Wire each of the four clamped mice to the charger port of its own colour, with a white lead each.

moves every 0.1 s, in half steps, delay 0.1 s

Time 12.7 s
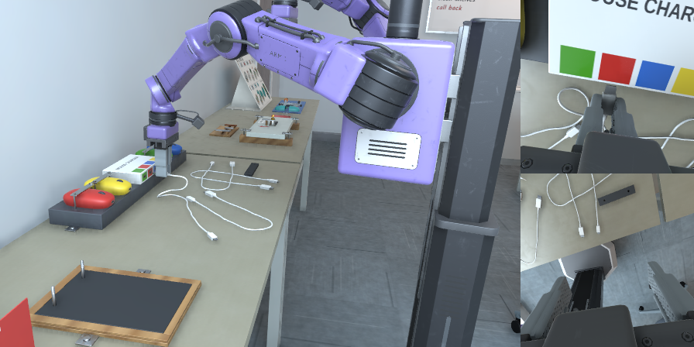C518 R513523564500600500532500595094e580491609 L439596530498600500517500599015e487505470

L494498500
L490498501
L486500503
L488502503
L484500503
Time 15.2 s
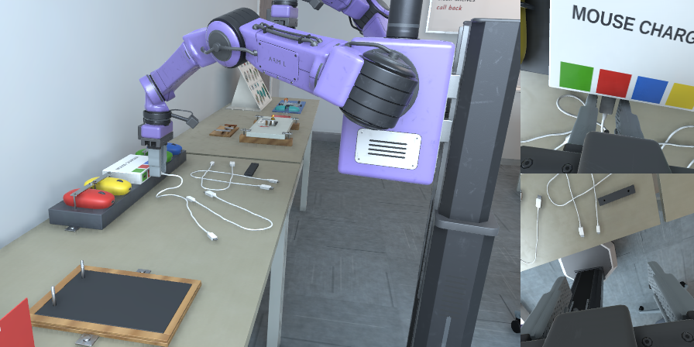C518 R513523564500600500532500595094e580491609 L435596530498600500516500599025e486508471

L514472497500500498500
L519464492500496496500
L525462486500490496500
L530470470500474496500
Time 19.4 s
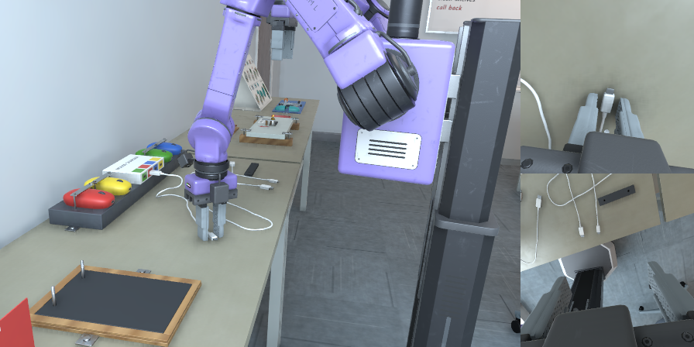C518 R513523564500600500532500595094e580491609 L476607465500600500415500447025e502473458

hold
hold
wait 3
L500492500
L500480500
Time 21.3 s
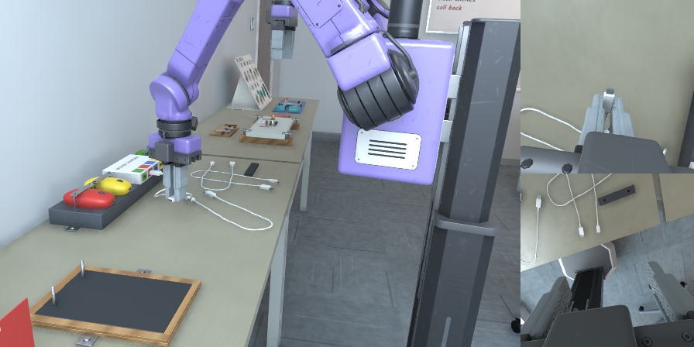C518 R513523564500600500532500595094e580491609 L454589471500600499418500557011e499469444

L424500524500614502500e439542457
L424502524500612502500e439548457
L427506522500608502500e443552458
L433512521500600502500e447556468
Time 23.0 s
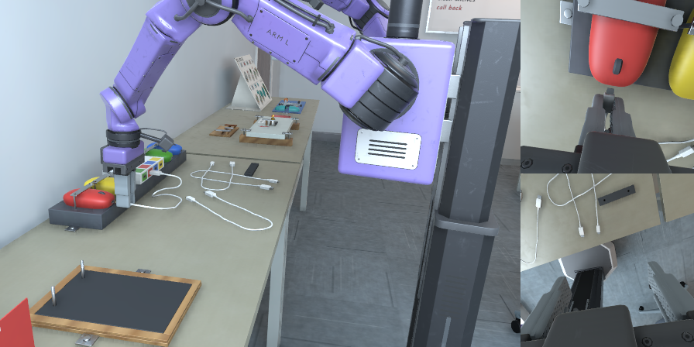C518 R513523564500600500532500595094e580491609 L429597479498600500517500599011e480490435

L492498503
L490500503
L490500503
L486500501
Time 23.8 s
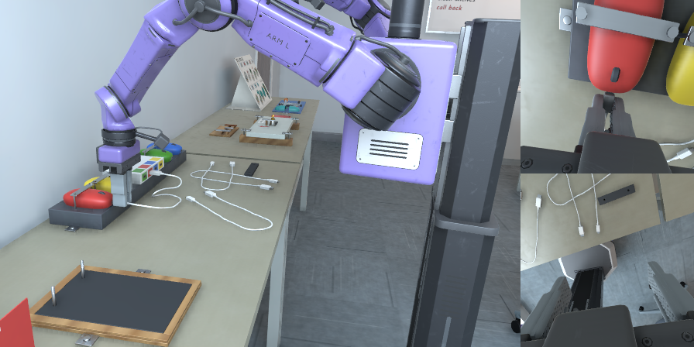C518 R514523564499600500532500595094e580491609 L427597479500600500517500599011e478493436

hold
L490500501
L496500500
L500500500
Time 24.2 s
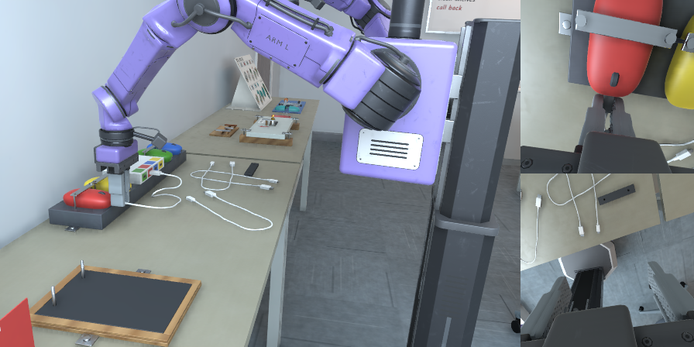C518 R514523564500600500532500595094e580491609 L426597479499600500517500599011e478493436

L504500500
hold
hold
hold
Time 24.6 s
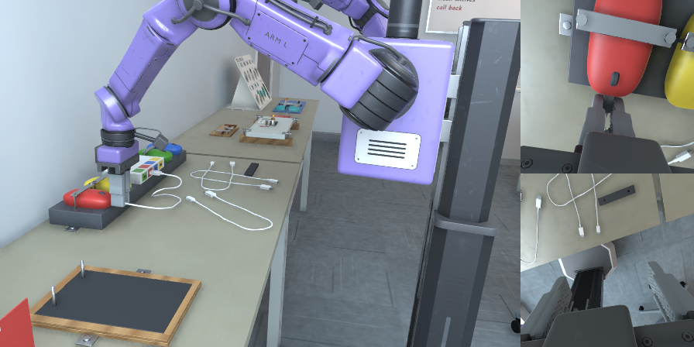C518 R513523564500600500532500595094e580491609 L426597479497600501517500599011e479491436

L502500500500500500510
hold
hold
hold
L502498500
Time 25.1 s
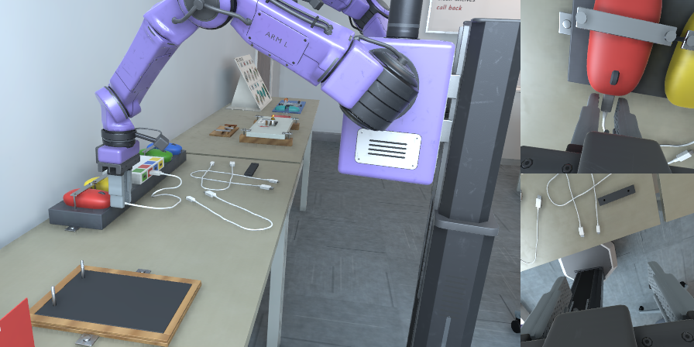C518 R513523564500600500532500595094e580491609 L426597479497600501517500599021e479491436

L504494500
L506486500500500498500
L512472497
L518462499500500496500
L527458508500506496500
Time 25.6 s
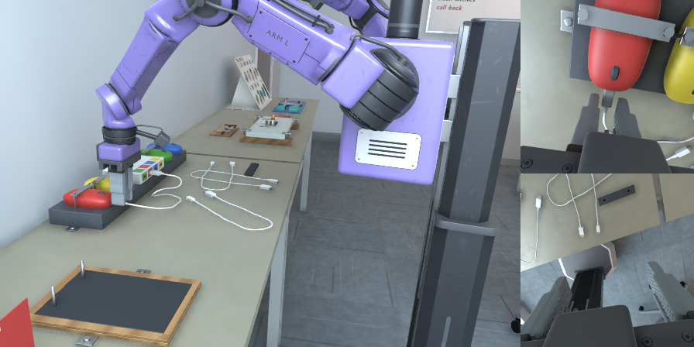C518 R513523564500600500532500595094e580491609 L428594479498600501517500599021e480488435

L534462523500512496500e514476495
L546472551498526498500e513484511
L560486578498538500500
L579494610500554500500
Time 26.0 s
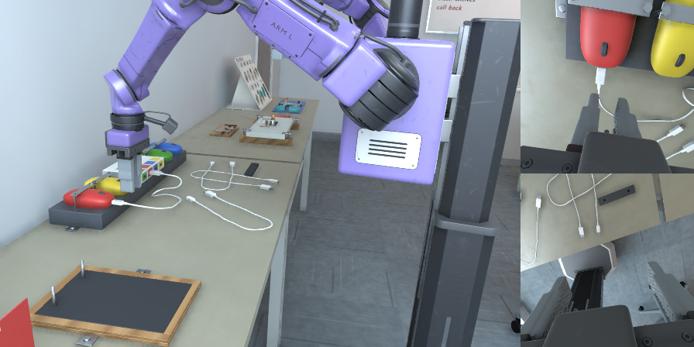C518 R513523564500600500532500595094e580491609 L434588484500600500526500597021e483485436

L590498630500562500500
L592500633500564498500
L586502622500560500500e509516566
L568506597502548500500
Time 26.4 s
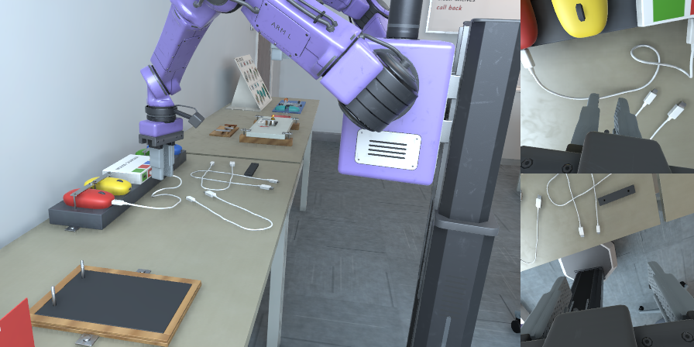C518 R513523564500600500532500595094e580491609 L448588506500600500558500581021e485486448

L550510570502536500500
L527510540
L513510519
L502504506500502500500
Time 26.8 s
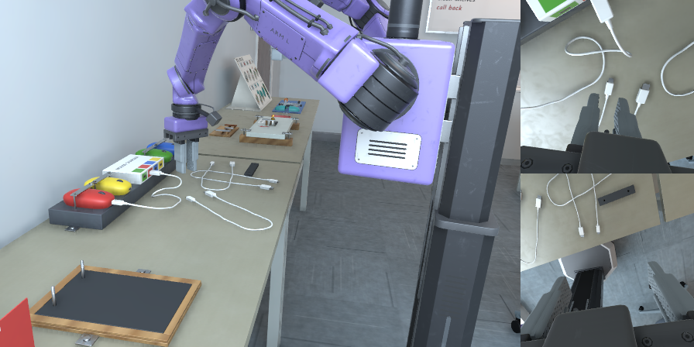C518 R513523564500600500532500595094e580491609 L457589517500600500573500568021e486488454

L500502500
hold
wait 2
L502506498
L506512494
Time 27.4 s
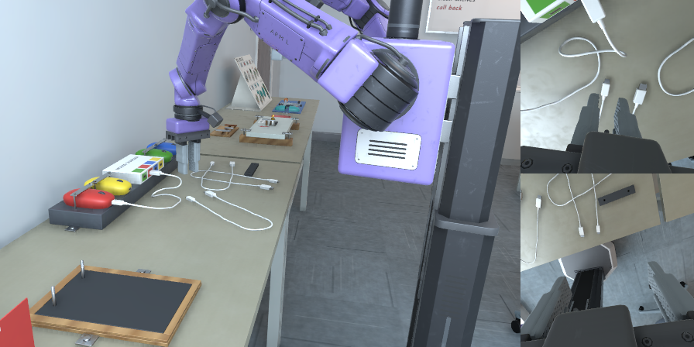C518 R513523564500600500532500595094e580491609 L457590518500600500574500568021e486488454

L511526487
L513538481
L513554483
L509562487
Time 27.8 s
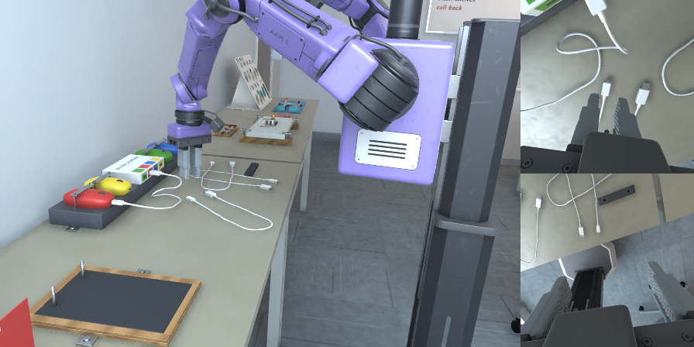C518 R513523564500600500532500595094e580491609 L458594515500600500574500568021e485489454

L507562491
L502554496
L500540498
L500526500502498500500
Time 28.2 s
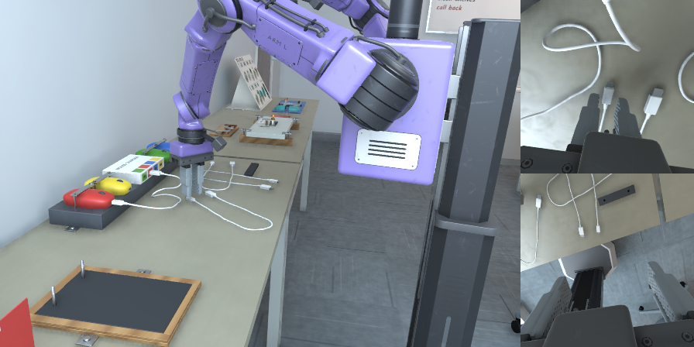C518 R513523564500600500532500595094e580491609 L459605514500600500574500568021e484494457

hold
hold
L500500500500500500500
L500500500
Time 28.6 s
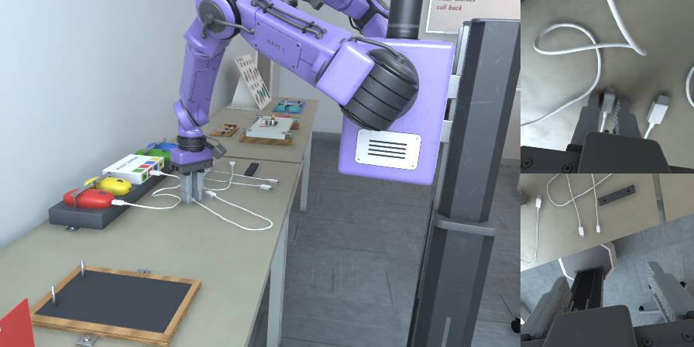C518 R513523564500600500532500595094e580491609 L459607514500600500573500568021e483495457

L500500500500500500479
hold
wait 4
L500492500
L500482500
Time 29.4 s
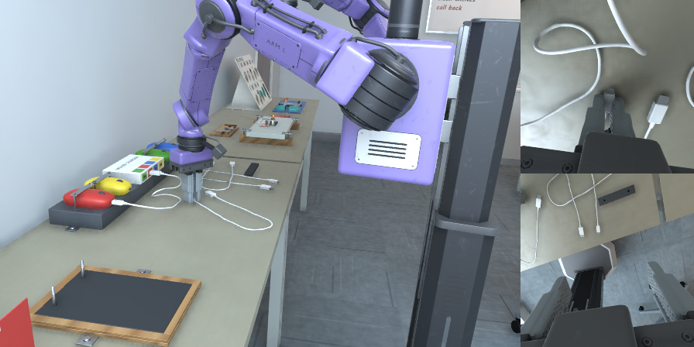C518 R513523564500600500532500595094e580491609 L459607514500600501573500568011e483495457

L498462498e501482484
L494446496500496500500e504472478
L479432486500484500500e506464469
L460428473500466500500e507462465
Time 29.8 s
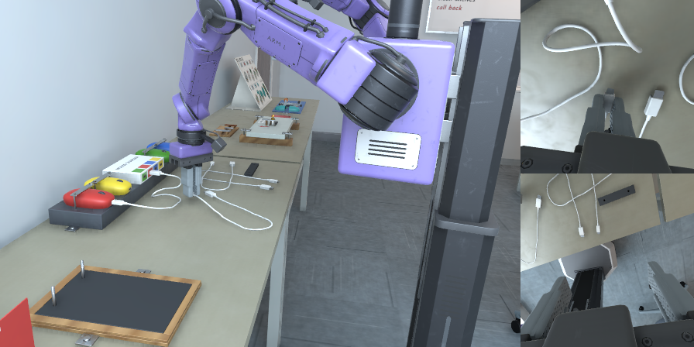C518 R513523564500600500532500595094e580491609 L459600514500600501572500569011e484491454

L430436455500444500500
L409454443500428502500
L401480439500424502500
L412504445500432504500
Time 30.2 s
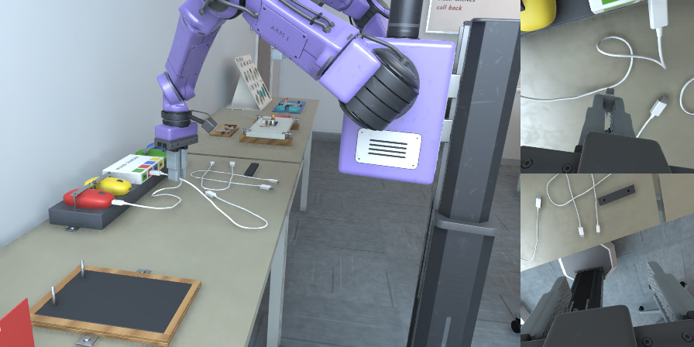C518 R513523564500600500532500595094e580491609 L447590506499600501546500589011e484487448

L435522459500450502500
L460532475500468502500
L479534488500484502500
L490528497
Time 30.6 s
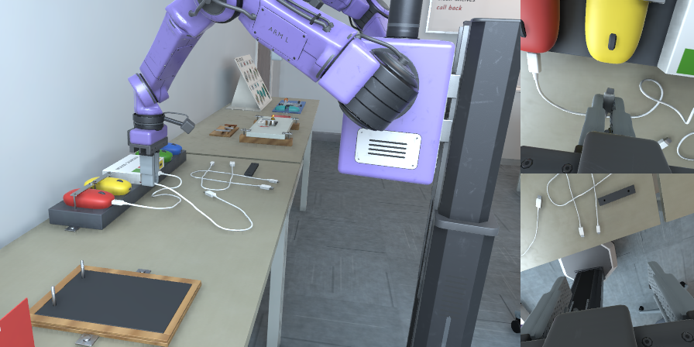C518 R513523564500600500532500595094e580491609 L436594500498600501518500598011e482490449

L488518499
L486510503
L484504503
L488502503
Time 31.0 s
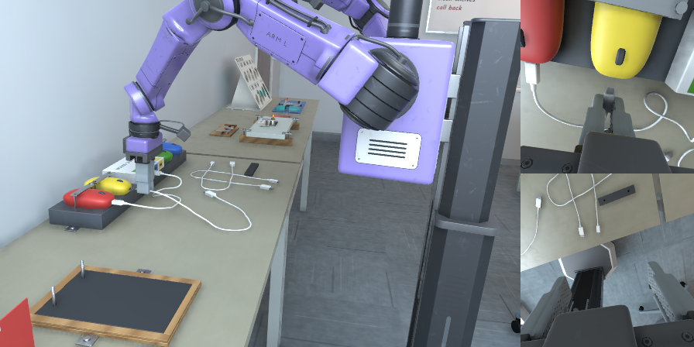C518 R513523564500600500532500595094e580491609 L434597499497600500517500599011e481493450

hold
hold
hold
L496500500
L492500501
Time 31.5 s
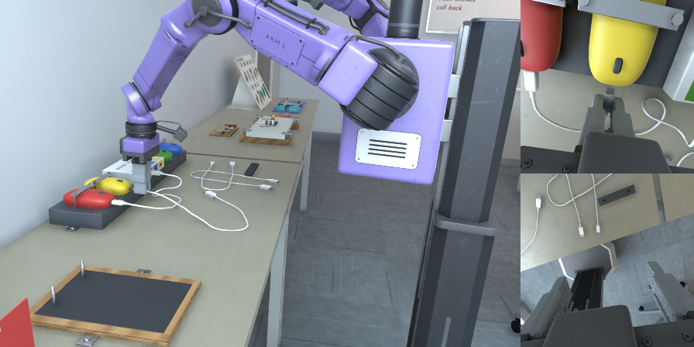C518 R513523564500600500532500595094e580491609 L433597500497600501517500599011e481493450

L490500501
L488498501
L486498503
L480500504
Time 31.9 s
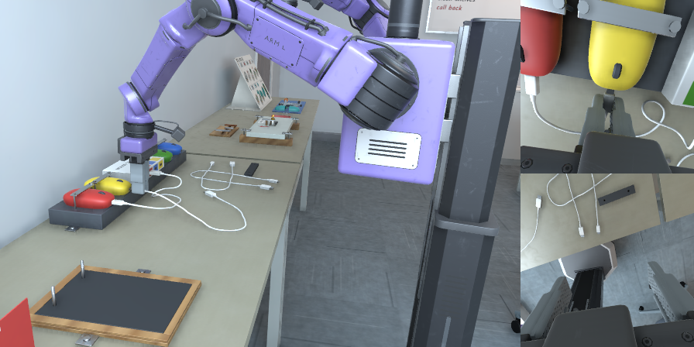C518 R513523564500600500532500595094e580491609 L431597500497600500517500599011e480495450

L476500504
L474500504
L476500504
hold
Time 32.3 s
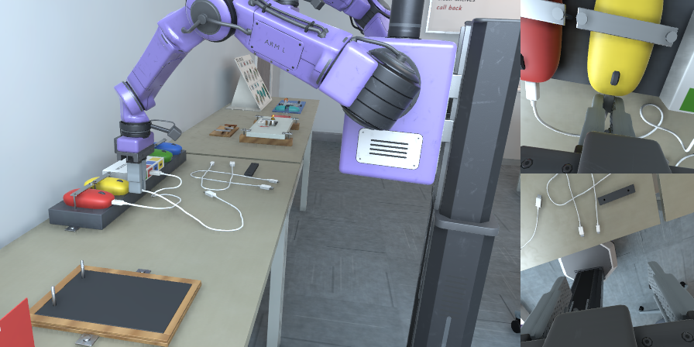C518 R514523564500600500532500595094e580491609 L429597500499600500517500599011e479497450

L488500501
L496500500
L500500498
L504500498
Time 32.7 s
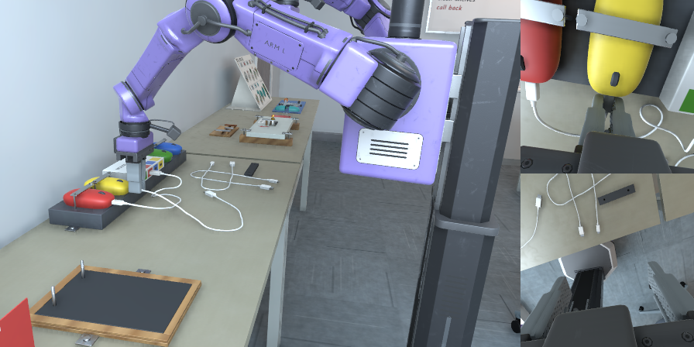C518 R513523564500600500532500595094e580491609 L429597500498600500517500599011e480496450

hold
hold
hold
L504500500500500500510
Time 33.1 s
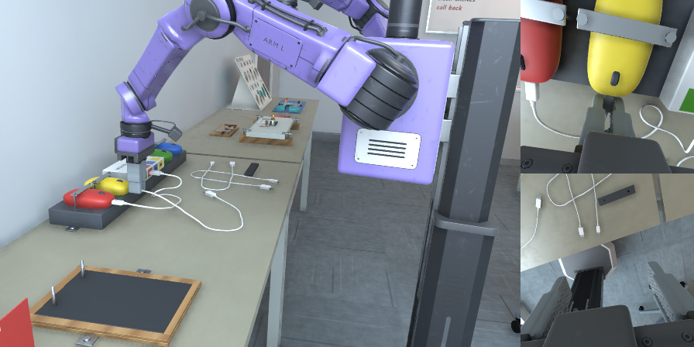C518 R513523564500600500532500595094e580491609 L429597500497600501517500599011e480495450

hold
L504494500500500498500e497500492
L506484500
L512462497
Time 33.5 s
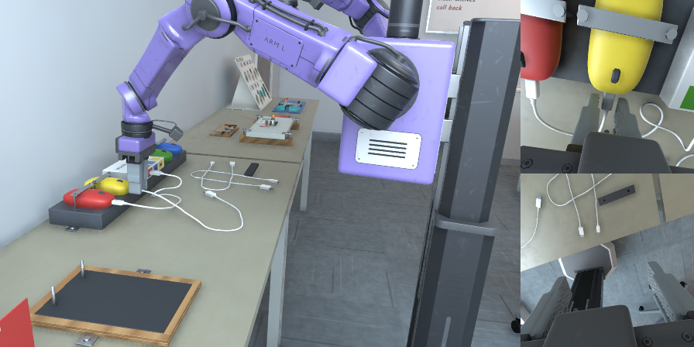C518 R513523564500600500532500595094e580491609 L430596500498600501517500599021e480495449

L518436495500500498500
L523406484500500496500
L530388470500500496513
R498500496500502500500 L540380441e545414428
